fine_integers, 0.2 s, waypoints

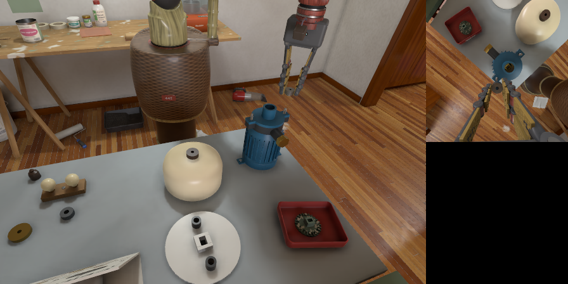R 523 398 262, 0 0 -100, -47 -88 0, 25. Base. Camera 1147 142 583, -76 5 -64, 4 100 3
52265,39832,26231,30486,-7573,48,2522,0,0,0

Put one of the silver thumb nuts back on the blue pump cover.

52305,39821,25642,30488,-7573,51,2107,5,-6,0
